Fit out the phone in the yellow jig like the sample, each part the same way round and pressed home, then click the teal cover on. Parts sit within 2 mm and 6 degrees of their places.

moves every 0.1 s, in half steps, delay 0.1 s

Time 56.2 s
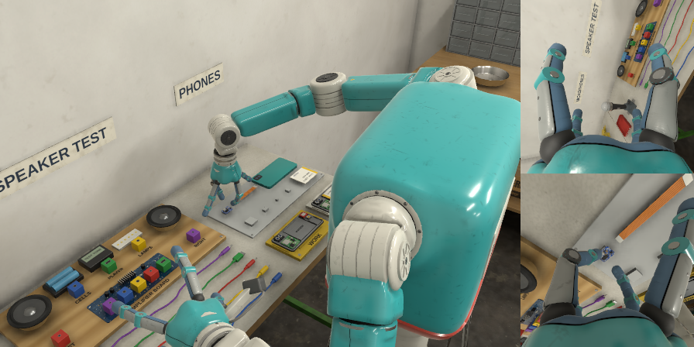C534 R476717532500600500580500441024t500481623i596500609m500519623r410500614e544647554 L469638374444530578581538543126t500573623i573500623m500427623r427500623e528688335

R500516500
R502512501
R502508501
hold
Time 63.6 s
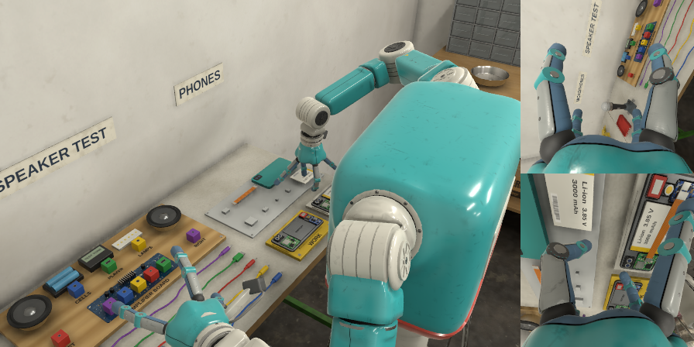C534 R532714556500600500546500411060t500463623i596500609m500537623r403500608e595636587 L469638374444530578581538543126t500573623i573500623m500427623r427500623e528688336

R494504579502438501500
R496506559501456498500
R497508539501472498500
R499506518500484500500
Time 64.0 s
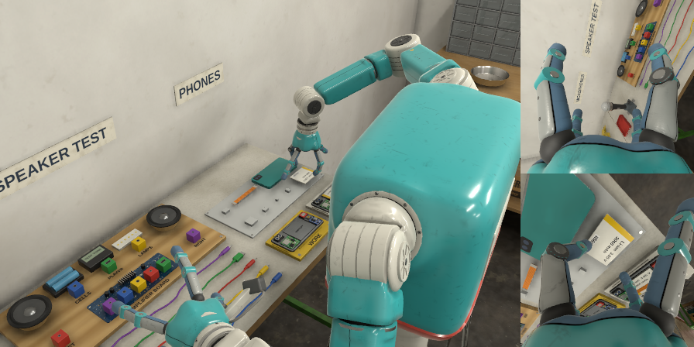C534 R531715570500600500576500435060t500463623i596500609m500537623r403500608e597635587 L469638374444530578581538543126t500573623i573500623m500427623r427500623e528688335

hold
hold
hold
R501508498502500501500
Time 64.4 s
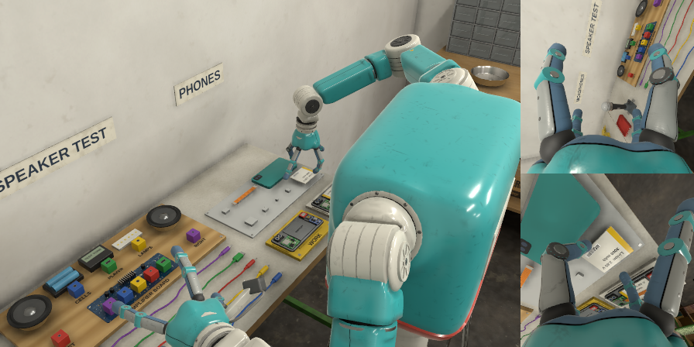C534 R531716572500600499580500440060t500463623i596500609m500537623r403500608e597635587 L469638374444530578581538543126t500573623i573500623m500427623r427500623e528688335

R501516496
R501520496
R500516500
R500512500
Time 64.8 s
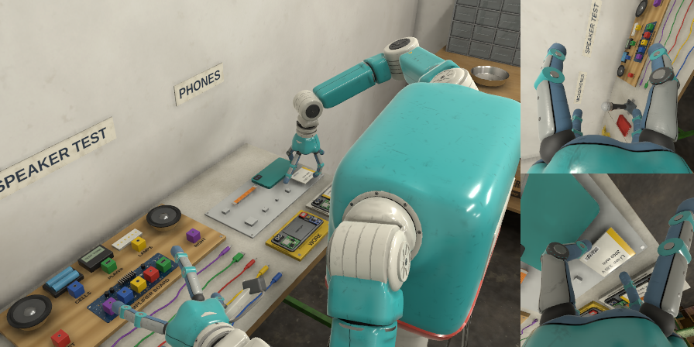C534 R531720572500600500580500440060t500463623i596500609m500537623r403500608e597637587 L469638374444530578581538543126t500573623i573500623m500427623r427500623e528688335

R501508498
hold
hold
Rt500504500m500496500
Rt500512500m500488500
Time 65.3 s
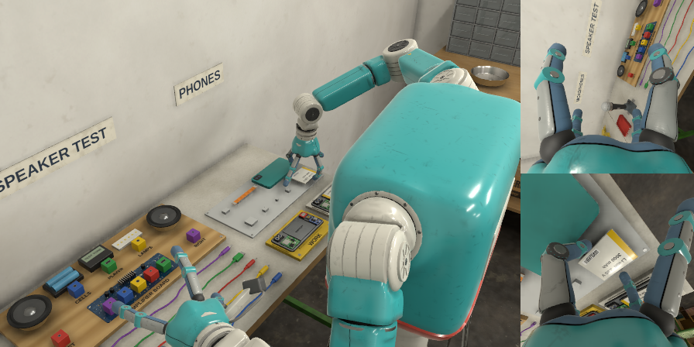C534 R531721572500600500580500440060t500463623i596500609m500537623r403500608e596638587 L469638374444530578581538543126t500573623i573500623m500427623r427500623e528688335

Rt500512500
Rt500502499m500496499
Rt500505498i499500501m500491497r502500502
Ri496500504r505500505
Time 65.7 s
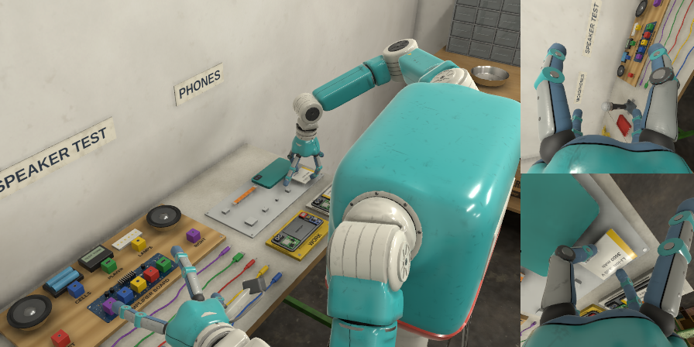C534 R531721572500600500580500440042t500472623i596500609m500528623r403500608e596638587 L469638374444530578581538543126t500573623i573500623m500427623r427500623e528688335

Rt500507499i494500505m500492498r507500505
Ri494500505r506500505
Ri495500504m500497500r505500504
Rt500498502i506500495m500504503r494500495
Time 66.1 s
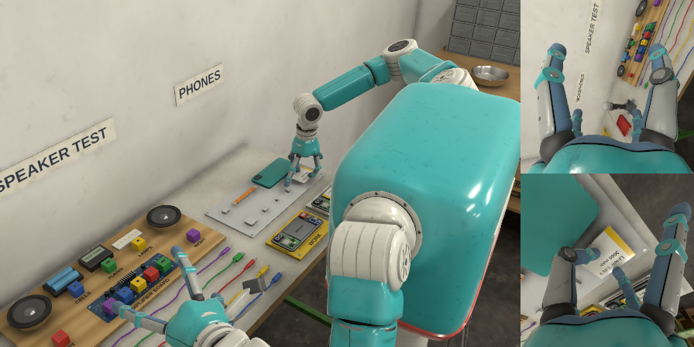C534 R531721572500600500580500440028t500479621i590500614m500520620r410500614e596638587 L469638374444530578581538543126t500573623i573500623m500427623r427500623e528688335

Rt500500501i506500495m500500501r495500496
Rt500498501i504500497m500504502
Rt500498501i503500497m500504502r497500497
R500494500r498500498
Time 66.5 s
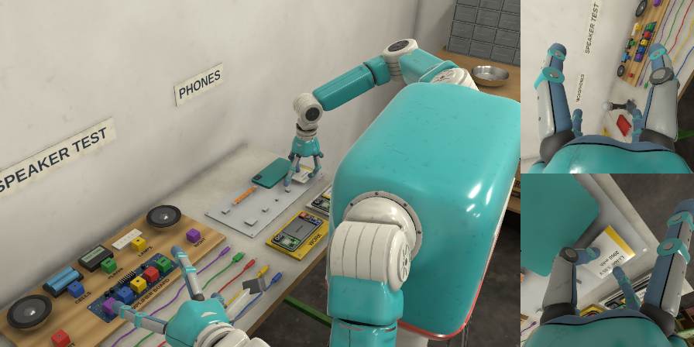C534 R531721572500600500580500440029t500478623i594500610m500521622r405500610e596638587 L469638374444530578581538543126t500573623i573500623m500427623r427500623e528688335

R500488500
R500486500t500491500m500511501
R500488500t500487500m500514500r497500497
R498490501
